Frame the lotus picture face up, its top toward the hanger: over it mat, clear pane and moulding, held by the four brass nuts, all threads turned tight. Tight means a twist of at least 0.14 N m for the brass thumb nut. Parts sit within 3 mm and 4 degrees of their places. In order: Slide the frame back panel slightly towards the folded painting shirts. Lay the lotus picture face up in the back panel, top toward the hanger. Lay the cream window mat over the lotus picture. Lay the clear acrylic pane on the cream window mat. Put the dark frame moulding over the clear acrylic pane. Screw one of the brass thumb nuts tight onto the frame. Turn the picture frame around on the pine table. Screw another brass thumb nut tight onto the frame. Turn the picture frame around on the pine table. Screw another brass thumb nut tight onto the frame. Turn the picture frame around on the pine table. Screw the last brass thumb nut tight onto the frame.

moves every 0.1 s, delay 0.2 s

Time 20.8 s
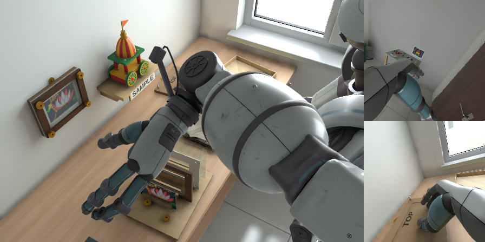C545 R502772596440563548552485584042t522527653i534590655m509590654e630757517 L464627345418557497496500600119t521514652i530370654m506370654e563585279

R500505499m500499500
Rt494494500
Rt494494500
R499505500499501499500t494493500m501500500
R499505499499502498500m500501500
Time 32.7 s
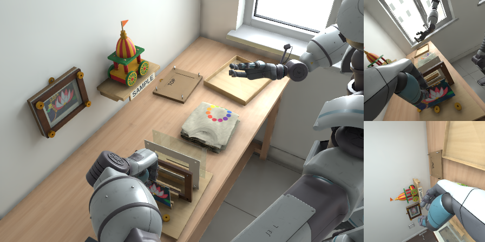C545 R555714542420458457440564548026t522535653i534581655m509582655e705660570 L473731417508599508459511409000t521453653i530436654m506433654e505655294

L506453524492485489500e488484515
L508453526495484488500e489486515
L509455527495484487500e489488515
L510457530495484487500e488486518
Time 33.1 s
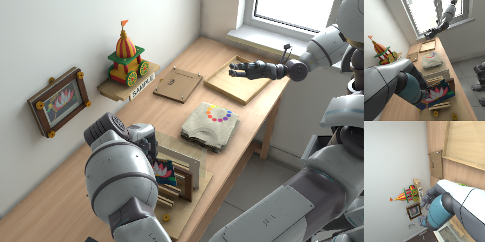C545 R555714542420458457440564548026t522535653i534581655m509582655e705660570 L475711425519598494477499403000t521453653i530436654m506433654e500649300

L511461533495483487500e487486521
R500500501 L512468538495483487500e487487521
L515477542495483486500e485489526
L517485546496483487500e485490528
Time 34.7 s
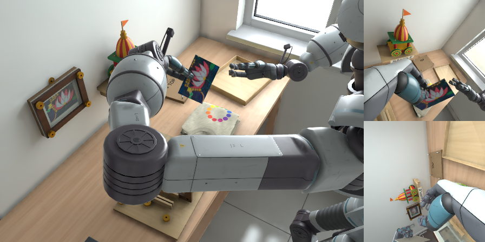C545 R555714542420458457440564548026t522535653i534581655m509582655e705660570 L505690500577561520552458426000t521453653i530436654m506433654e478630352

L520506548496485489500e502483549
L520503546496485490500
L519504542496486491500
L514503532497489493500
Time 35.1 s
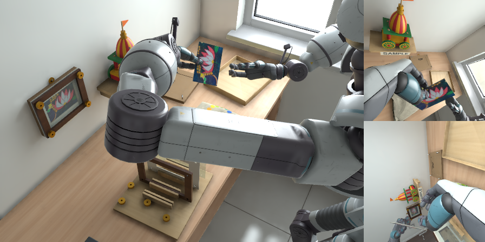C545 R555714542420458457440564548026t522535653i534581655m509582655e705660570 L514691521581549533558444441000t521453653i530436654m506433654e478624372

L509503520499493495500
L503501509500496498500
L500501502
hold
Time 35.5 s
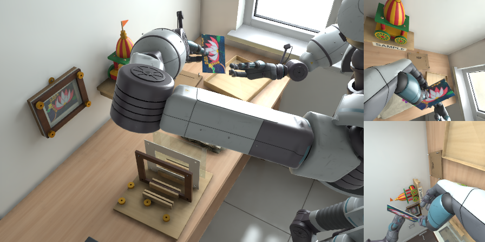C545 R555714543420458457440564548026t522535653i534581655m509582655e705660570 L520692534580542543560436452000t521453653i530436654m506433654e480619386

L500500500500500500500
hold
hold
R498495502501501499500
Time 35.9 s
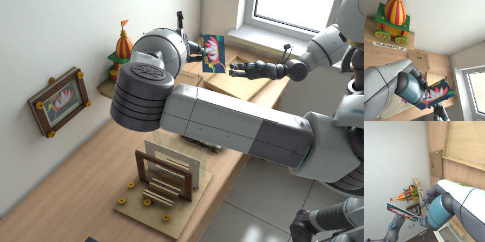C545 R555714542420458457440564548026t522535653i534581655m509582655e705660570 L519692534580542543560436452000t521453653i530436654m506433654e480619387

R495489503502504498500
R491481505504507497500
R487475507505509495500
R483473506505509495500
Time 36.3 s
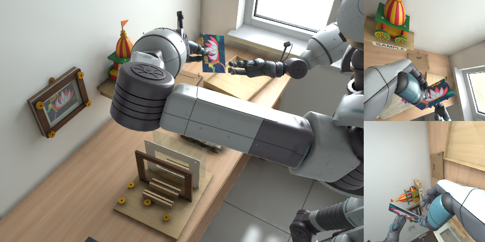C545 R553711543418460459443564552026t522535653i534581655m509582655e706659570 L519692534580542543560436452000t521453653i530436654m506433654e480619387

R481476503504508495500
R481482499502506497500 Lt505476491
R482488497501503498500
R486494497
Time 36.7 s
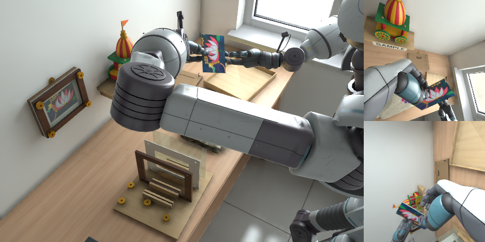C545 R546701546411468467454564562026t522535653i534581655m509582655e705658570 L519692534580542543560436452000t521453653i530436654m506433654e480619387

R491496497
hold
R499499499
R500500500
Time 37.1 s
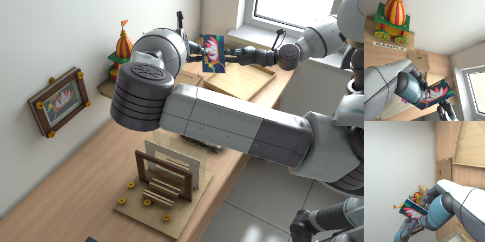C545 R540698544410470468456564563026t522535653i534581655m509582655e701661572 L519692534580542543560436452000t522453653i530436654m506433654e480619387

hold
Rt500502500i500499500m500498500
R500500501500499500500t500505500i500495500m500495500
R500500502500498500500m500495500
R501499503501498500500t500504500i500495500m500495500
R501499503500498500500t500504500i500495500m500495500
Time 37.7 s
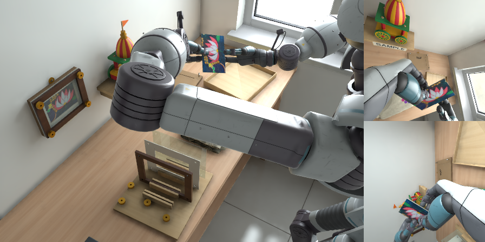C545 R540698544410469468456564563023t522536653i534580655m509580655e701661572 L519692534580542543560436452000t522453653i530436654m506433654e480619387

Ri500495500m500495500
R500500501t500504500i500495500m500494500
Rt500504500i500495500m500494500
Ri500495500m500494500
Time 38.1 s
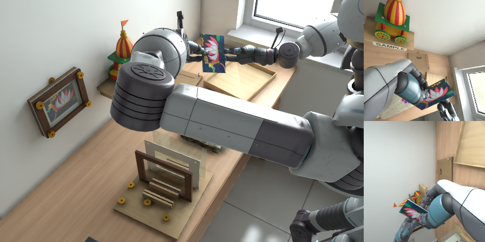C545 R541698545411469465454564562010t522542653i534572655m509573655e702660572 L519692534580542543560436452000t522453653i530436654m506433654e480619387

Rt499504500i500494500m500494500
Rt499504500
Rt499500500i500498499m500499499
Rt501509497i499496498m500495497
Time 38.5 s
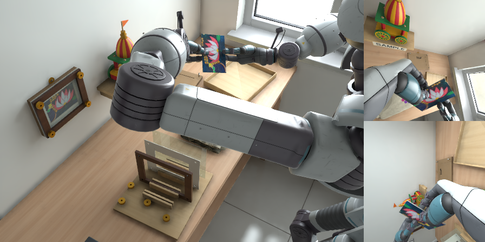C545 R541698545411469465454564562002t522545653i534567655m509567655e702660572 L519692534580542543560436452000t522453653i530436654m506433654e480619387

Rt502518493i498491496m499491495
Rt503525490i497488495m499488493
hold
Ri496487495m498487494
Lt504482493i499510496m500504498
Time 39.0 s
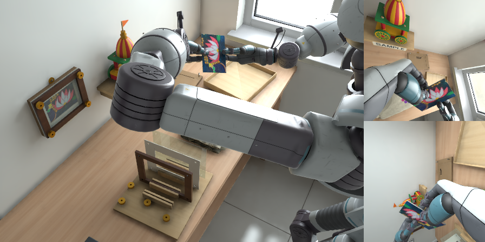C545 R540698545411469466454564562000t522548653i534565654m510565654e702660572 L519692534580542543560436452000t522453653i530436654m506433654e480619387

Ri497488495 Lt501494498i500504498m500502499
Lt500501500i500499500m500499500
hold
Li500499500m500499500
Lt501500500i500499500m500499500
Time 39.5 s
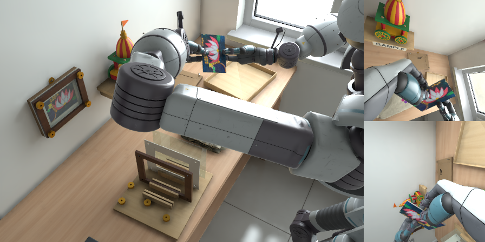C545 R541698545411469466454564562000t521547653i534565654m509565655e702660572 L519692534580542543560436452000t521454653i530435654m506433654e480619387

Lt500502500i500497500m500497500
Lt500507500i500491500m500493500
Lt500511499i500488500m500490500
Lt500511499i500489500m500491500
Lt500505500m500494501
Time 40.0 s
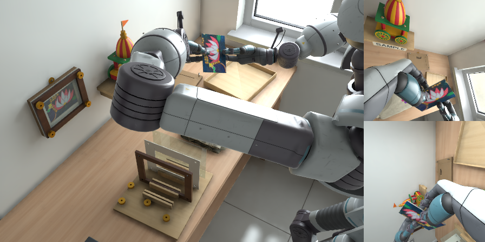C545 R541698545411469466454564562000t521547653i534565654m509565655e702660572 L519692534580542543560436452010t521459653i530429654m506427654e480619387

Lt500500501
hold
Lt500498500
L499500499
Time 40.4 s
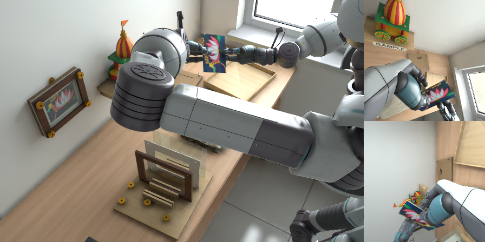C545 R541698545411469466454564562000t521547653i534565654m509565655e702660572 L519692534580542543560436452025t521466653i530420655m506420655e480619387

hold
L499499499
L496497498
L490495495
L482493491e498502487
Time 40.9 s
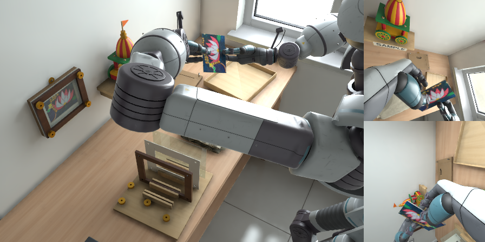C545 R541698545411469466454564562000t521547653i534565654m509565655e702660572 L519692534580542543560436452024t521464653i530420655m506420655e480619387

L475490488500500501500
L471489491501501504500
R499499501 L471490497502502508500
R496499506498501498500 L476495510503504514500
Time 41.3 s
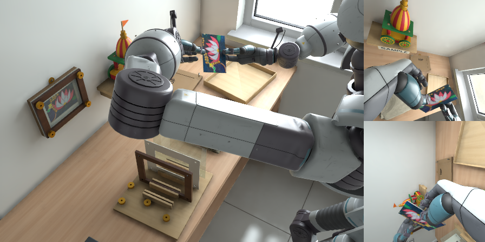C545 R541698545411469466454564562000t521547653i534565654m509565655e702660572 L512690531579543543561436452024t521464653i530420655m506420655e479619382

R491499512494504496500 L482499522503505520500
R486499519490507494500 L489503529504506522500e510475530
R481499524487509492500 L493505530504505522500
R478499527486510490500 L496504522503504517500
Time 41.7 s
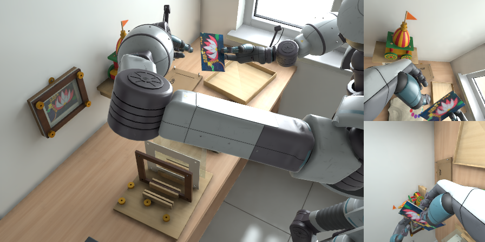C545 R539697548410471469457567560000t521547653i534565654m509565655e701661572 L501687533572556541569451446024t521464653i530420655m506420655e480617384

R476501528484511489500e477505509 L498502511
R474504529483513489500t504524490 L499501502501500502500
R473508530482515489500
R473515530480516488500
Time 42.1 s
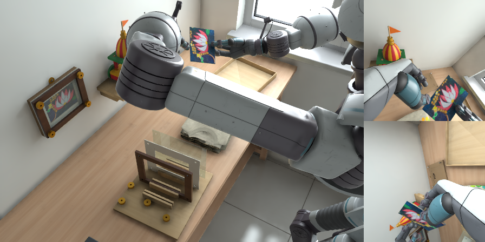C545 R530698560403478487475583549000t521547653i534565654m509565655e694663575 L499689542561569539574469440024t521464653i530420655m506420655e484610394

R474521531480517489500
R475528529481517489500 L500501505500500503500
R477534527482518490500 L497504518502503513500
R478537525483518491500 L494506530504505522500e516482535
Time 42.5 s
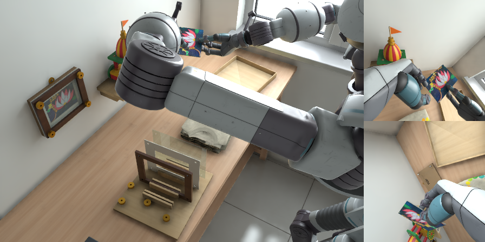C545 R518704574401494513498596527000t522547652i534565654m509565655e679668579 L498690542560569540574470440024t521464653i530420655m506420655e484609394

R481543522485516492500 L494507536505506526500e517486538
R485547518487514494500e467517501 L495508536505506526500e514495537
R490550512491510496500e476517498 L495509536505507527500e508508533
R493548508495506498500e483517496 L494507535506507527500e500524527
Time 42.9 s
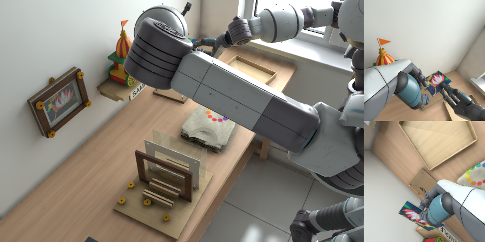C545 R509720585408513536514599502000t522547652i534565654m509565655e662676581 L495692552543581540575492435024t521464653i530420655m506420655e489604406

R497551503498503498500e493511498 L494509535506506527500e492542521
R500547500e494519496 L493512535506506526500e492548521
R500533500e497518495 L492514535506506526500e496545523
R501522500 L494518534506506526500e500543524
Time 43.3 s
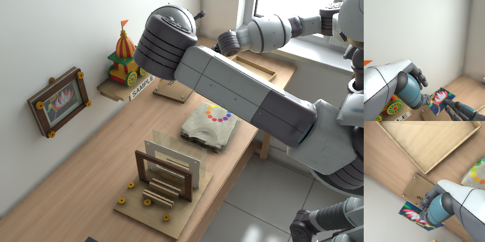C545 R506742589412520544518598491000t522547652i534565654m509565655e654682580 L492696567514590542565524428024t521464653i530420655m506420655e490612418

R500508501 L495527531506505524500e501548524
L496538525505504519500e501553521
L496549517504503513500e500556515
L497550511503502509500e501552510
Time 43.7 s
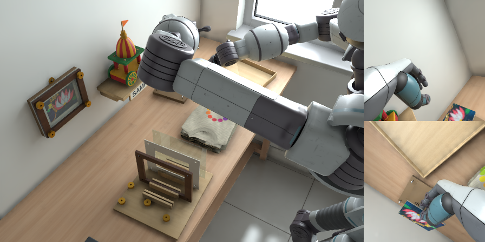C545 R506752590413520544518598491000t522547652i534565654m509565655e653687578 L488704582486586548545549425024t521464653i530420655m506420655e490629428

L498552504e501549506
L499546501e502542503
L500533500e502530501
L501521499e502519501
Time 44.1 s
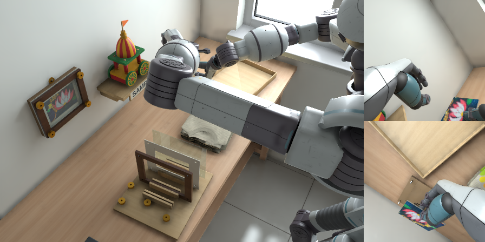C545 R506753589413521544519598491000t522547652i534565654m509565655e653688578 L486724587476582551535557426024t521464653i530420655m506420655e491650434

L500511499
hold
hold
hold
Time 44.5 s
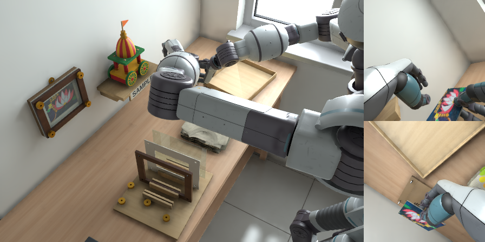C545 R506752589413521544519598491000t522547652i534565654m509565655e653687578 L486734587476582552535557426024t521464653i530420655m506420655e491658434

R500502500499500499500 L500505502
R501505501497499497500 L500513504
R500510502495499494500 L500526506e506521508
R500514503494499492500 L498535509e510528510
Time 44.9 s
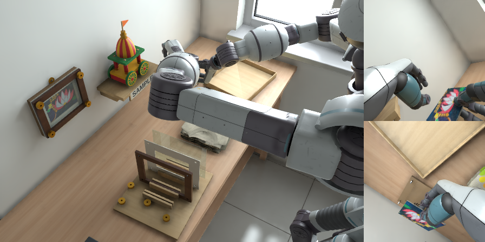C545 R506753589413521544519598490000t522547652i534565654m509565655e653687578 L486735587476582552535557426024t521464653i530420655m506420655e492659434

R499517502493498491500 L499540510e513533511
R499514504494498491500 L499537510e514532510
R501512503495499492500 L500529507e511526508
R500508501496500495500 L501519504e508518505
